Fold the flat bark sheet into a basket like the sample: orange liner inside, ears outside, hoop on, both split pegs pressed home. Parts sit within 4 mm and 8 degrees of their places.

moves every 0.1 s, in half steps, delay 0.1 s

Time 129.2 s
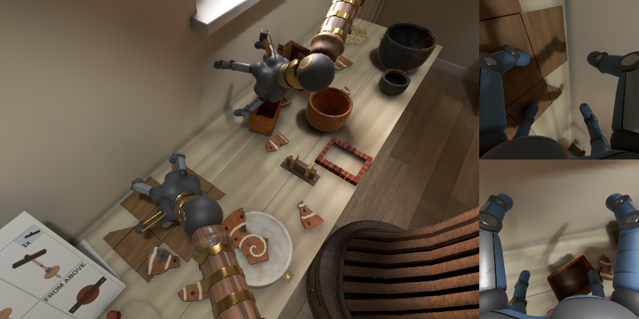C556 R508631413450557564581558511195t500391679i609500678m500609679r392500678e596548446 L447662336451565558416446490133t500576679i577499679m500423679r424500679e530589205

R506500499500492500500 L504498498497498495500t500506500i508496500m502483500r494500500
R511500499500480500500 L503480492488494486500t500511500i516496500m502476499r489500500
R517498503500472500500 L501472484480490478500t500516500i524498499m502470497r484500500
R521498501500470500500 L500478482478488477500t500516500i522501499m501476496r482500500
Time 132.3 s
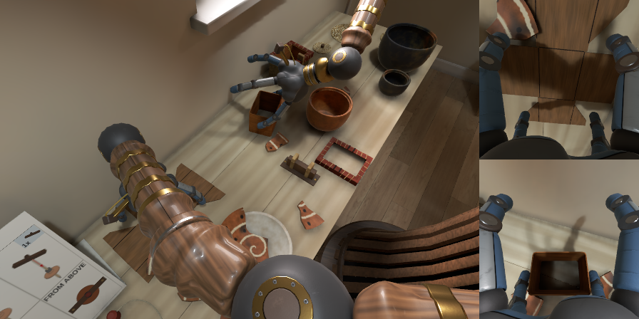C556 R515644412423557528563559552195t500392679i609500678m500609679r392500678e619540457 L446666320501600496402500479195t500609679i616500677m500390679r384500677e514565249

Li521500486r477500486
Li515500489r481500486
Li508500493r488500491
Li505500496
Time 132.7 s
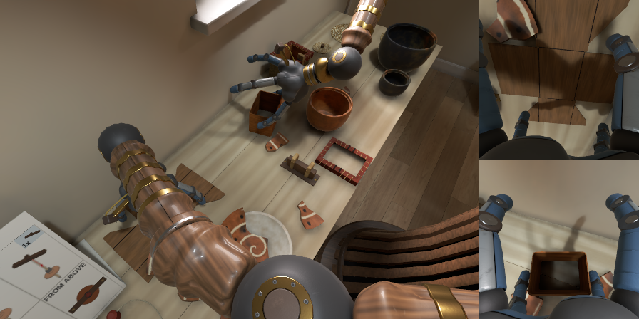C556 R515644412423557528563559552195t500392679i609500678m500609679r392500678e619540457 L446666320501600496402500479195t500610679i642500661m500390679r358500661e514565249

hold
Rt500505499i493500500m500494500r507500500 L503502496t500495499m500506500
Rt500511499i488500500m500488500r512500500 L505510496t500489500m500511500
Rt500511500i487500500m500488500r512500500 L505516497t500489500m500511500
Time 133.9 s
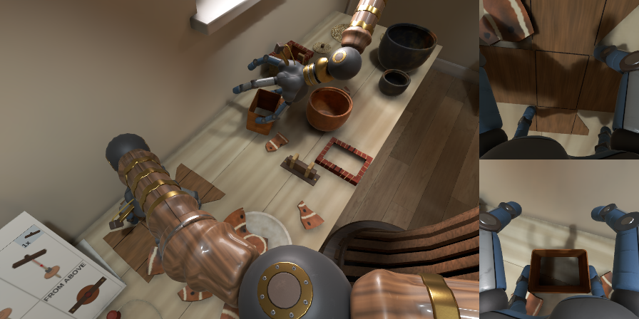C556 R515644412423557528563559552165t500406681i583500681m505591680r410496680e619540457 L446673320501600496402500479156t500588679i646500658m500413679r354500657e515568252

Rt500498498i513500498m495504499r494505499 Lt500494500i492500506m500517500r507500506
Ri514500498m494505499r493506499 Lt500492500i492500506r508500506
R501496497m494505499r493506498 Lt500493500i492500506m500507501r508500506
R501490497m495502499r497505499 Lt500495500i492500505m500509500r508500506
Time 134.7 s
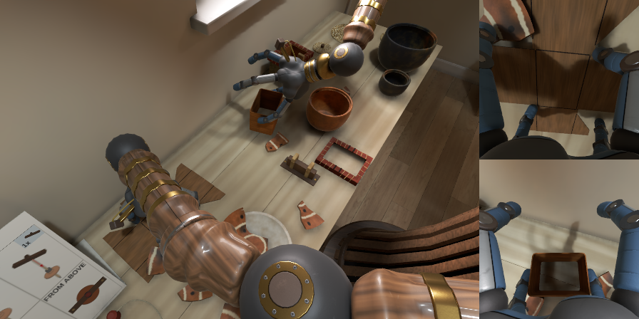C556 R515640412423557528562559552173t500406679i594500679m498598678r401502678e619537458 L446673320502600496402501478146t500586679i628500671m500420679r371500670e515568253

R502476499m500495501r505500501 L499502507t500501500i507500496m500502500r494500496
R501474497m500495501 L500502513501504502500i508500495r493500495
R501474497m500495501r506500501 L503502519501508502500i507500495r493500495
R499476498m499495501 L507502519500508500500t500497500i505500496m498504501r494500496
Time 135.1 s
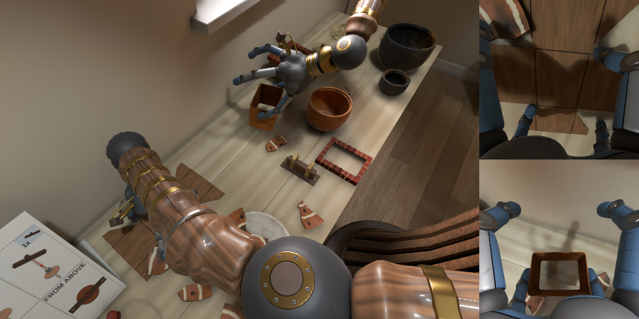C556 R515635412423557528563559552172t500405679i594500679m499597678r403501678e620533458 L446673322501600496402500480147t500587679i635500666m502420678r365500666e516568255

R499476498m499495502r506501502 L512502516500510500500i505500496r495500497
R501480497m499494502 L517502516501512502500r497500498
R504484498 L519504515501512502500t500497500i503500498r498500498
R502490499r505502501 L520504514500512500500i502500498r498500498
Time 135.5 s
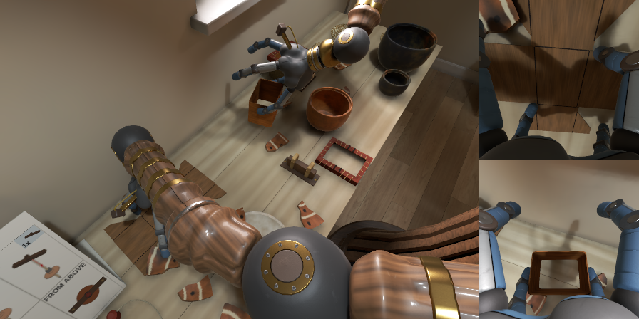C556 R515631412423557528563559552170t500405679i594500679m501595679r405499679e620529458 L447673325500600496401500487144t500588679i640500662m502424679r359500662e516568257

L520504514500512500500
L520504514501510502500i501500499m498499500
Rm497495500 L521504512501508502500
Rr506503500 L519504511500508500500
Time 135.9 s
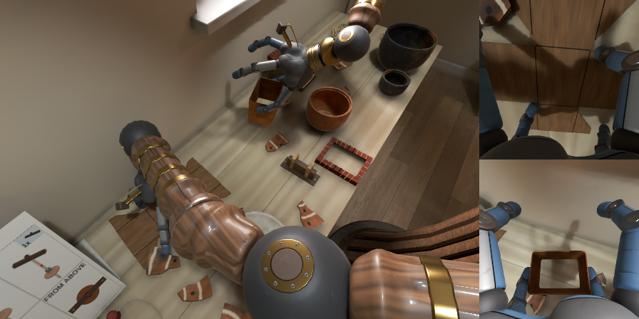C556 R515630412423557528563559552170t500405679i594500679m501595679r405499679e620528458 L450673328500600495400500495144t500588678i642500661m502425679r358500661e516568257

L516504510500506500500
L515504508503504501500
Rm496494501
L507504501500502500500
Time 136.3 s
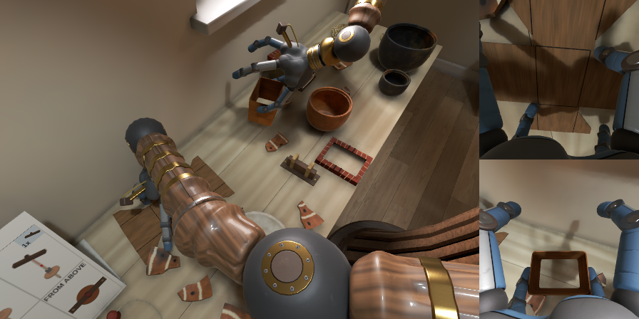C556 R515630412423557528563559552170t500405679i594500679m501595679r406499678e620528458 L452673330500600496400500499144t500588678i642500660m502425679r358500660e516568257

Rr505504501
hold
Rm496494501
L512504505500502500500
L520504513500506500500
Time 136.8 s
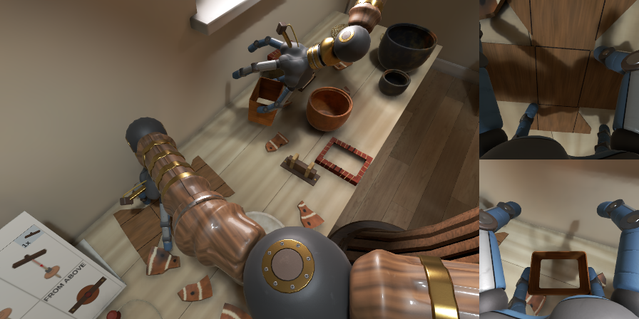C556 R515630412423557528563559552170t500405679i594500679m501595679r405499678e620528458 L452673330500600495400500499144t500588678i642500660m502424679r358500660e516568257

Rm495493501r506504502 L527504518501508502500e502500513
L528504520501508502500
L526504521502508499500
Rr507505501 L523504520
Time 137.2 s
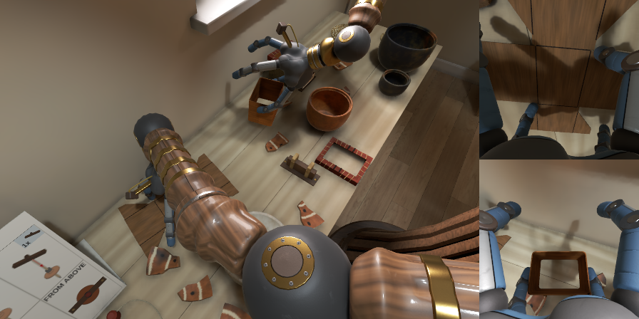C556 R515630412423557528563559552170t500405679i594500679m500595679r405499679e620528458 L456673333500600495400500504143t500588678i642500660m502425678r358500660e516567258

L523502520500504500500
L524502522
Rr507505501 L524502522501500502500
Rm496492501 L524502522503498501500
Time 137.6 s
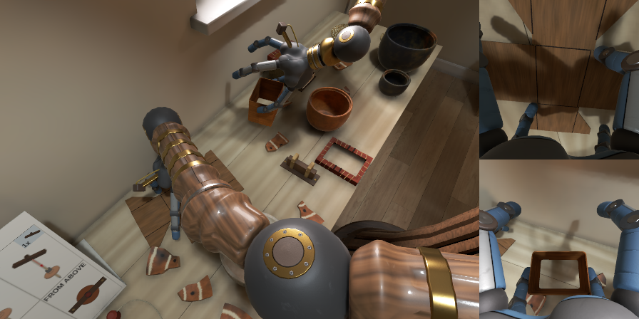C556 R515630412423557528563559552170t500405679i594500679m500595679r405500679e620528458 L460673338500600495400500507144t500588678i642500660m503424679r358500660e517568260

Rr508505501 L520504519
L517504516500498500500
L513504509
hold
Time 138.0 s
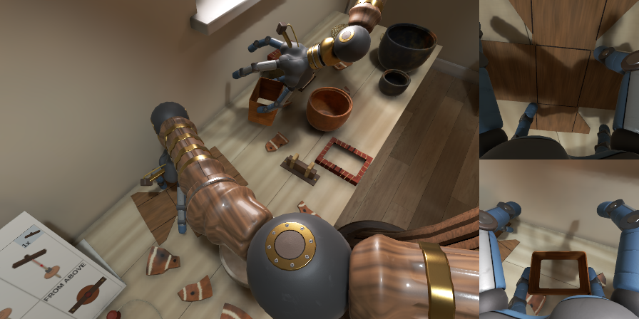C556 R515630412423557528563559552170t500405679i594500679m500595679r405500679e620528458 L463673342500600495400500505144t500588678i642500660m503424679r358500660e517568262

Rm495492501
hold
L507504501
Rr508505500 L513502509502490499500
L522502523502480499500
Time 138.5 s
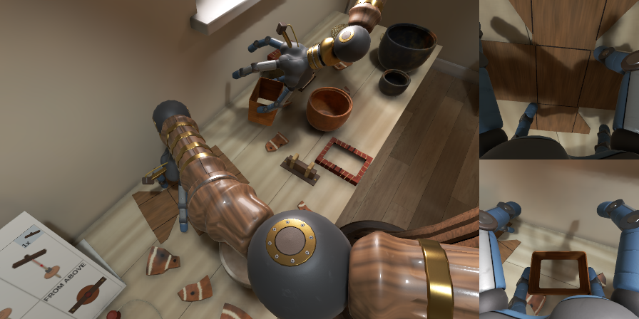C556 R515630412423557528563559552170t500405679i594500679m500595679r405500679e620528458 L464673343500600495400500504144t500588678i642500660m503424679r358500660e518568262

L528504531501474502500e509502531
Rm495491502 L534504532500470500500
Rr508506501 L535502534500472500500
L534502532500474500500
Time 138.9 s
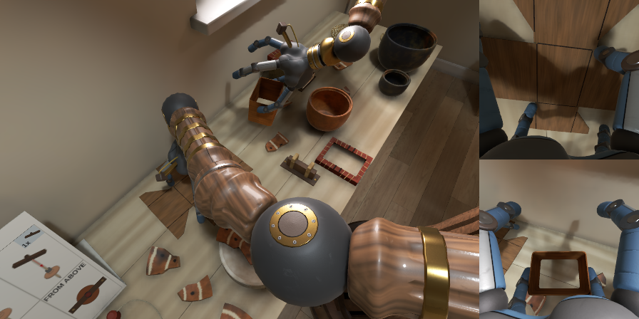C556 R515630412423557528563559552170t500405679i594500679m500595679r405500678e620528458 L469673349501600495401500484145t500588678i642500660m504424678r358500660e519568266

L536504532500476500500
Rr509506502 L536504532501478502500
Rm494491501 L536502532503480501500
L535504530502480499500
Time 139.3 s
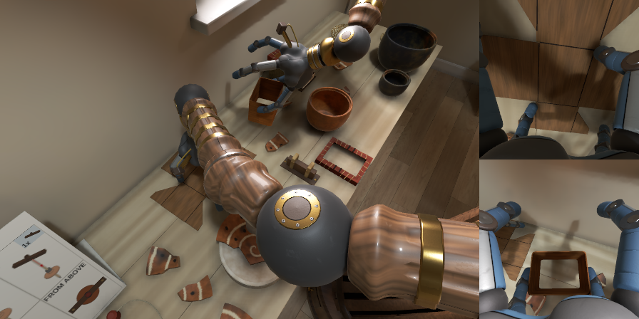C556 R515630412423557528563559552170t500405679i594500679m500595679r405500678e620528458 L475673356501600496405500468144t500588678i642500660m503425678r357500660e520569270

L531504527500484500500
Rm494491501 L528502524500488500500
L522502518e510500524
L517504512500496500500e508498521
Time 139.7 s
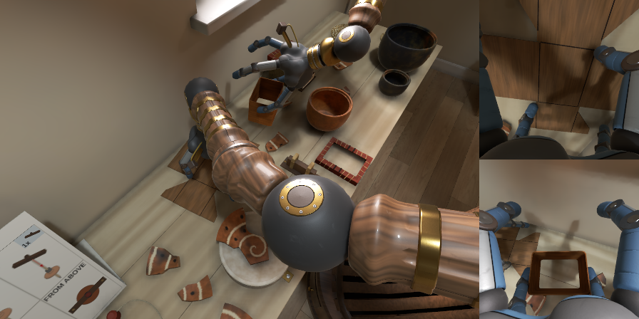C556 R515630412423557528563559552169t500405679i594500679m500594679r405500679e620528458 L481673362502600496409500457144t500588678i642500660m502425679r358500660e522570274

Rr510506502 L512502507
hold
hold
hold
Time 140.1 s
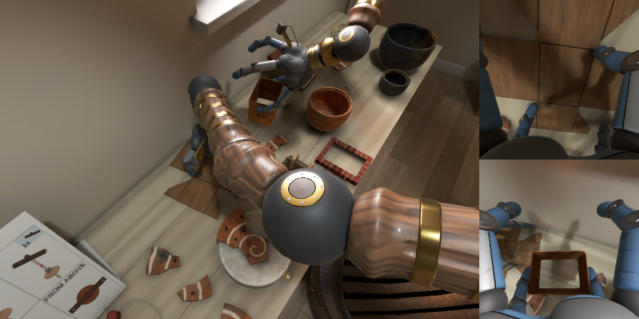C556 R515630412423557528563559552170t500405679i594500679m500595679r405500679e620528458 L482673363502600496410500456144t500588678i642500660m502424679r358500660e522569276

hold
Rm494490500 Lt500497501i501500500m498498501
Rr510506501 L505500497t500503501i502500499m498490501r498500499
L505498497t500509501i503500498m498479501r497500498
Rr511507501 L504494498t500513500i502500498m499475500r497500497
L503476496t500513499m500479498
Rm493490502 L499456494501500502500t500509499m500486498r498500498
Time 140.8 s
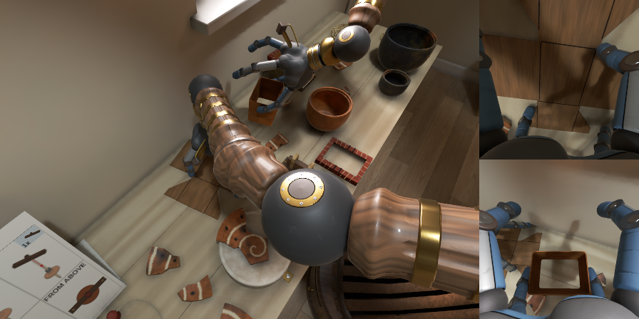C556 R515630412423557528563559552170t500405679i594500679m500595678r406500679e620528458 L482673363502600496410500457170t500596679i645500659m500406680r355500658e522569275

R503496496 L492438475506506508500t500503500m500496499r495500496
R502496495 L486426453512512514500m500501500e460466410
R483498475m493489502 L478430437514514520500t500498500r498500498e462464391
R459498449502504499500 L476442432515516522500m500502500e472472389
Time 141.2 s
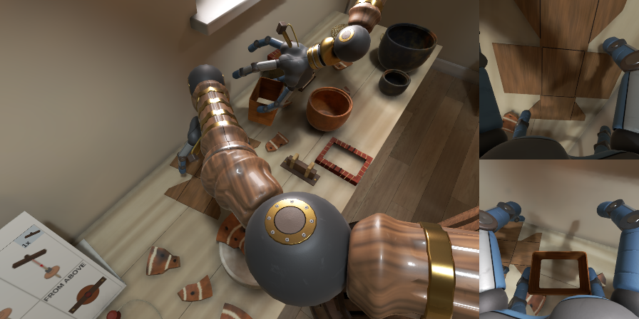C556 R515630412423557528562559552170t500405679i594500679m500595678r406500679e620528458 L480660359495600500408496461188t500604679i646500658m500396679r354500658e516563262

R447500437 L474458428515518522500e483480384
R446500435500504500500m493488502r510507501 L470468426518518523500
R449500436500504500500 L473470426519518524500
R449500436500506500500e429536459 L475468426517518525500
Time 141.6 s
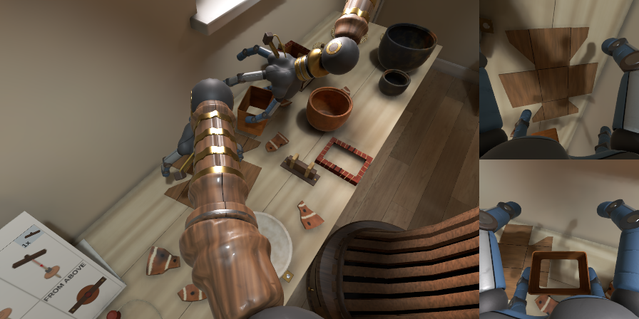C556 R504631400424557530564558550170t500405679i594500679m500595679r406500679e605532452 L473650344478597514406483472185t500602679i646500658m500398679r354500658e511558234

R449498436r510507501e431534456 L474468424517518525500
R449498436501504502500 L474472424517518525500
R449498436501504502500r510507501 L472472425519518524500
R449500436500504500500 L472472425519518524500
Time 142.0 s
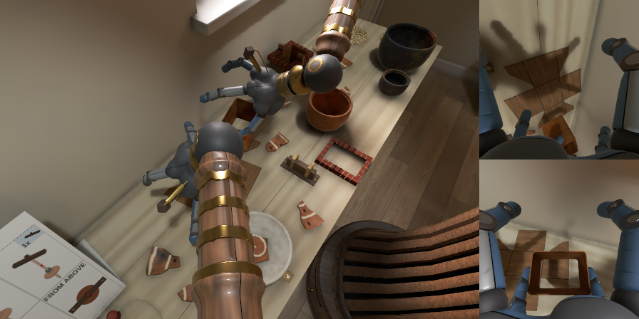C556 R492631387425557533566558548170t500405679i594500679m500595679r406500679e590539442 L467643328463588530407467482185t500602679i646500658m500398679r354500658e515557207

R450500438500504500500 L472472425517518525500e544502398
R450500438500504500500 L473472426517518525500
R453506445500504500500m492488501 L475472430519518524500
R461514452 L475474434518518523500
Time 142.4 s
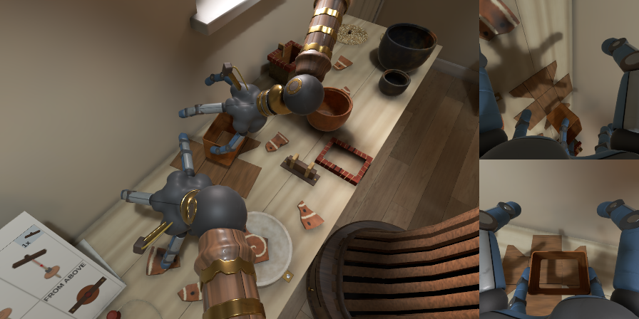C556 R480631373426557536567558546170t500405679i594500679m500594679r405500679e576543430 L459636312453574547413452490185t500602679i646500658m500398679r354500658e525558183

R473518467 L480480450513514518500
R486524480 L488486466508508512500
R494522492r511508501 L497492484504504507500
R500518500500502500500
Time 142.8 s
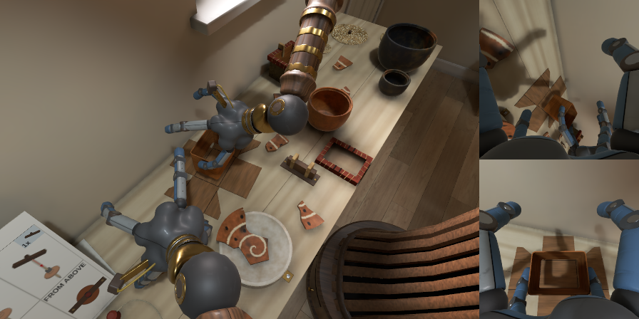C556 R473636365427557537568558545169t500405679i594500679m500594679r405500679e569548421 L455632301449563559420441493185t500602679i646500658m500398679r354500658e534558169

hold
R503502501
R503498501r512508501
Rm492489501
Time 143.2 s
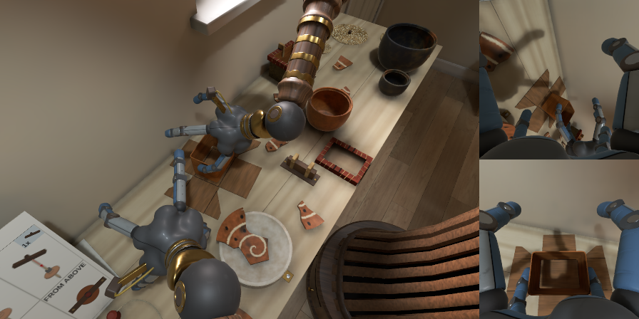C556 R473638364427557537568558544169t500405679i594500679m500594679r405500678e568550420 L454632301449562560420440494185t500602679i646500658m500398679r354500658e535558169

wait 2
R504498503 L502498504
R504498505r512508502
hold
L504498503
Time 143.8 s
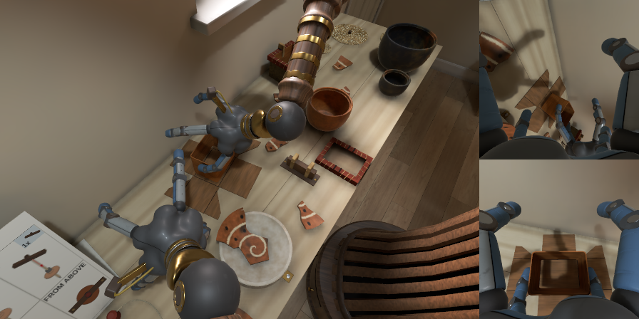C556 R473638365427557537568558544169t500405679i594500679m500594679r405500678e569550420 L454632301449562560420440493185t500602679i646500658m500398679r354500658e535558169

hold
hold
R499510503498500501500
R495520504497498499500
R497522504496498497500r513508502
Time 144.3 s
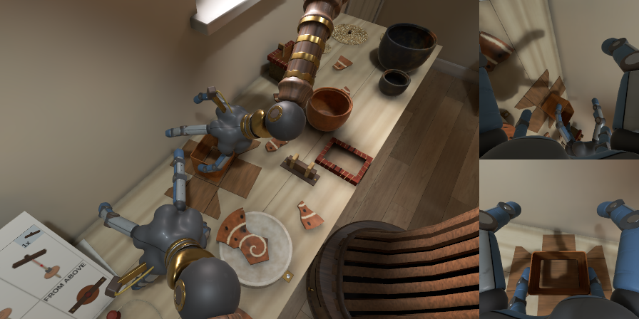C556 R473639365427558537568558544169t500405679i594500679m500594679r405500679e569551420 L454632301449562560420440493185t500602679i646500658m500398679r354500658e535558169

R499518503 L503498501
R501512502
R503506501
hold
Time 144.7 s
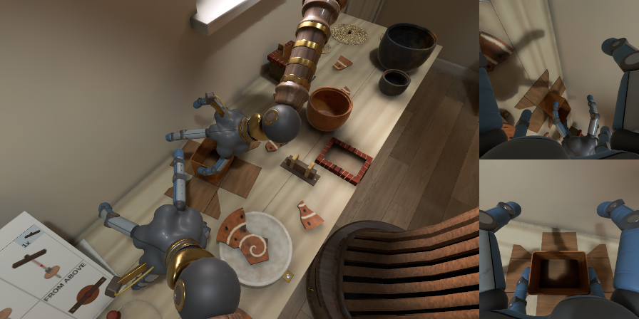C556 R472644365428559536569558544170t500405679i594500679m500594679r406500679e569553420 L454632301449562560420440493185t500602679i646500658m500398679r354500658e535558169

Rm491489502
Rr512509501
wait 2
Rm491488501 Lt500501500i495500504m500499500r505500504
Rm490488501 Lt500504500i484500512m500496500r516500512
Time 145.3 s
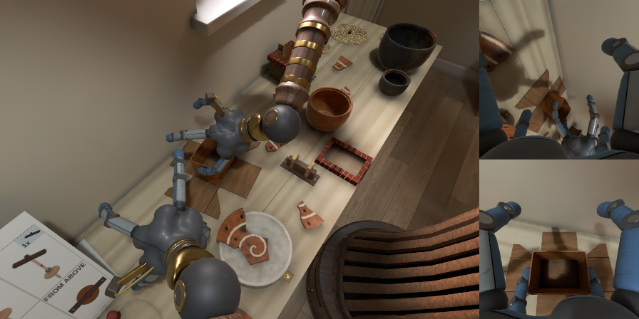C556 R472644365428559536569558544170t500405679i594500679m501595679r406500679e569553420 L454632301449562560420440493185t500602679i646500658m500398679r354500658e535558169

Rr511509501 Lt500506501i472500518m500494501r528500518
Lt500506500i470500517m500494500r530500517
Li478500511r522500511
hold
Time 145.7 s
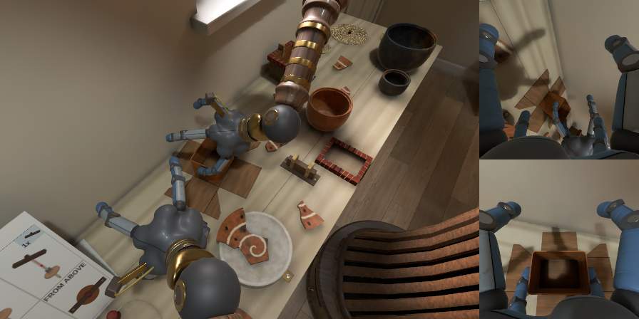C556 R472644365428559536569558544169t500405679i594500679m500594679r406500679e569553420 L454632301449562560420440493195t500608679i621500674m500391679r379500674e535558169

hold
Rr511510501
Rt500497500i503500500m490492501r508510501 Lt500497500i496500500m500503500r504500500
Rt500492500i509500500m490498502r502510502 Lt500492500i491500500m500509500r509500500
Rm490500502r500510502 Lt500489500i489500500m500512500r511500500
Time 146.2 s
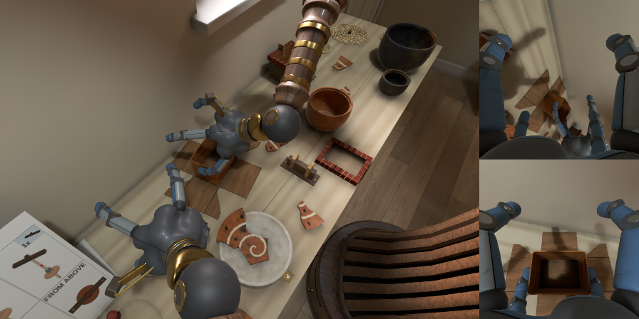C556 R472644365428559536569558544170t500405679i595500679m500594679r406500679e569553420 L454632301449562560420440493195t500609679i609500679m500391679r391500679e535558169

Rm490501502r499509502 Lt500490500i489500500m500512500r511500500
Rm492500501r500507501 Lt500492500i489500500m500511500r510500500
Rm494499501 Lt500494500i489500500m500512500r510500500
Rr501505500 Lt500495500i489500500m500511500r510500500
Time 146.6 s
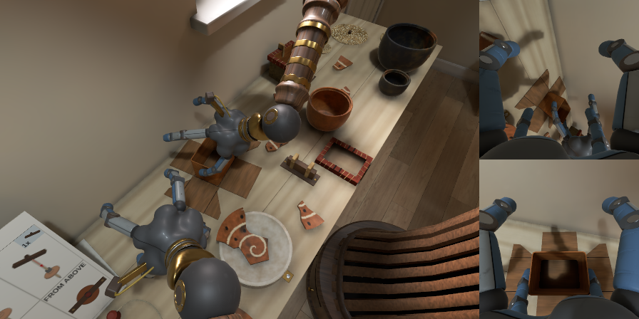C556 R472644365428559535569558544183t500397679i603500679m496600680r400503680e569553420 L454632301449562560420440493170t500596679i595500679m500406679r405500679e535558169

Rm496498500r501504500 Lt500494500i491500500m500505500r509500500
Rm497498500r501503500 Lt500493500i496500500m500504500r503500500
Rm498499500r500503500 Lt500492500i497500500r503500500
Rr500502500 Lt500496501i488500500m500513500r511500500
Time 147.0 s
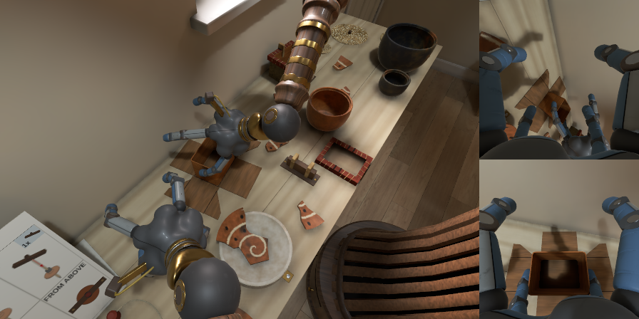C556 R472644365428560535569558544184t500397679i603500679m496601680r399503680e569553420 L454632301449562560420440493153t500588679i584500679m500415679r415500679e535558169

Rm499500500r500501500 Lt500502500i499500500m500501500r501500500
Rm500500499 Lt500501500i499500500m500501500r501500500
Rr500500499 Lt500498500i505500500m500495500r496500500
R503496501m501500499 Lt500497500m500497500
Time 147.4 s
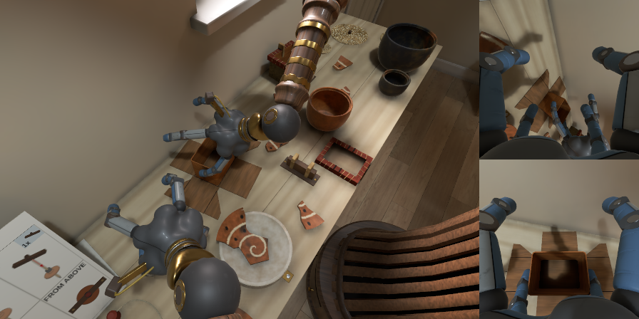C556 R472644365428560535569558544184t500397679i603500679m497601680r398503680e569553420 L454632301449562560420440493146t500586679i580500679m500420679r419500679e535558169

R503468501m501501500r499499499 L509498500495502504500
R506442499497502499500 L515498499491506509500
R524448490489510492500m502501500r499498500 L519498497489508510500
R542466482484518486500r499498500 L519498497488508508500
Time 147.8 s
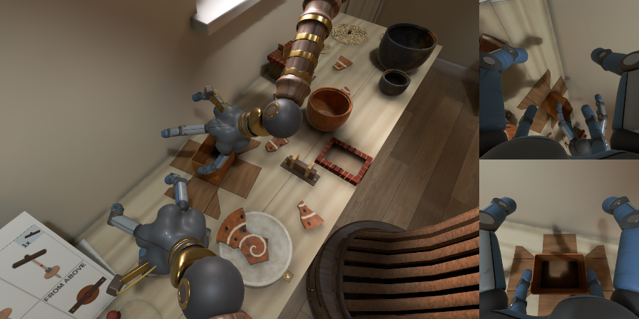C556 R472638365428560535569558543185t500397679i603500679m498602679r398502679e569549421 L455632301448562559422437497146t500583679i582500679m500418679r417500679e535558168

R550480480480522483500 L517498498488508508500
R551486482480524481500 L515500499489508510500
R554492483479524479500 L518500500491508509500
R554494483479524479500 L517500498490508507500
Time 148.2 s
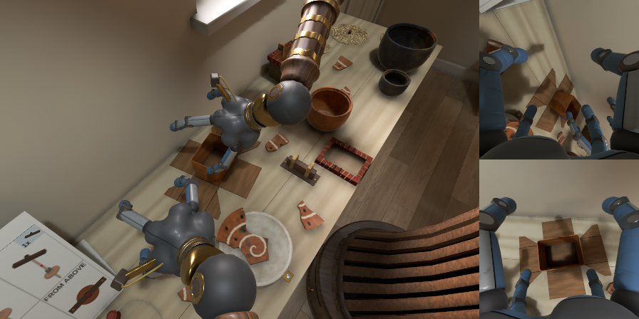C556 R483633361442573536581553523185t500397679i603500679m500602679r397500679e570548423 L459632300447563557427432507146t500583679i582500679m500418679r417500679e534555168

R555494484480524481500 L517498498488508508500
R555496484480524481500 L518498500489508510500
R555498484479524479500 L517500498489508510500
R555498484479524479500 L516500497489508510500
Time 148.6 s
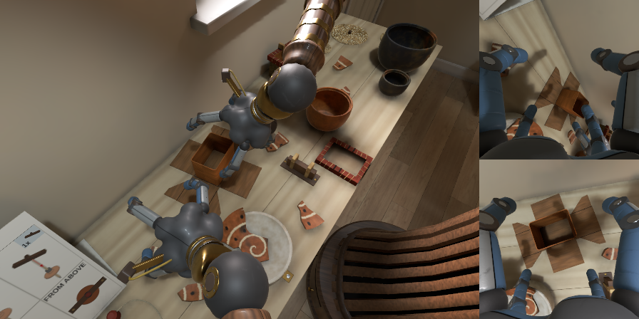C556 R495632357459586532590543500185t500397679i603500679m500602679r397500679e573552424 L462632299447564555432429517146t500583679i582500679m500418679r417500679e534553168

R555496484477524480500 L517498498488508508500
R555496484477522480500 L518498500488508508500
R555496484480522481500 L518498500489508510500
R554498487480524481500 L517500498489508510500
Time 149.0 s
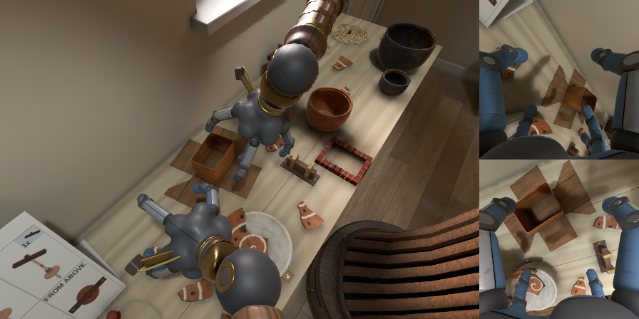C556 R507632353478595522594527478185t500397679i603500679m500602679r397500679e576558427 L465632298446565553439426528146t500583679i582500679m500418679r417500679e533550168

R555500489480524483500e520526510 L519500497488508508500
R552502492484526486500 L517500498489508510500
R550506498486530489500 L517500498491506509500
R550510502490532494500 L517498498490506507500
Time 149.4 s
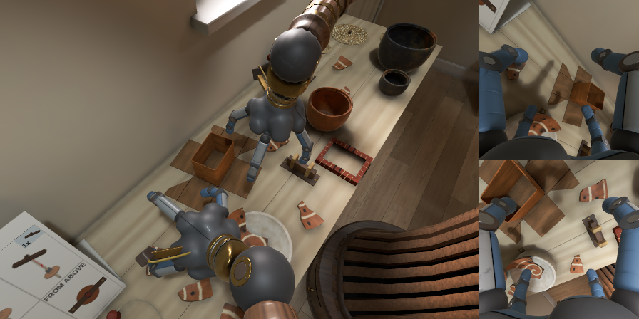C556 R519632350492599511590511458185t500397679i603500679m500602679r397500679e581564429 L468633298444565551446424537146t500583679i582500679m500418679r417500679e533548168

R548514508494532496500 L517498498488508508500
R547516510497534499500 L518498500489508510500
R547518510500536500500 L518500500489508510500e495500507
R546516511500536500500e530524512 L516500497489508510500
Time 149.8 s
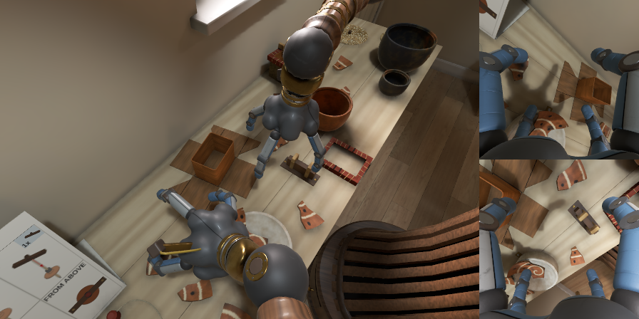C556 R529635350497600506576506436185t500397679i603500679m500602679r397500679e589572432 L472633297442565549453424546146t500583679i582500679m500418679r417500679e532546169

R546516511497536499500e526498521 L516500497488508508500
R548516512498536501500e525490523 L517500498488508508500
R548516512498536501500 L517500498489508510500
R546516511497534499500 L517498498489508510500
